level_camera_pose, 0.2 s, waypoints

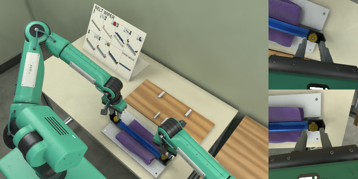R 122 1045 467, 0 100 0, 83 1 -56, 33. L -105 1044 671, -1 100 0, -83 -1 55, 33. Base. Camera 1131, -1 79 62, 100 1 0
R530761367500600500583501444033 L474761418499600500417499555033 B500500500

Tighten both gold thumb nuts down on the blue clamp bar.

R531761367500600500600500491033 L474761418499600500400499508033
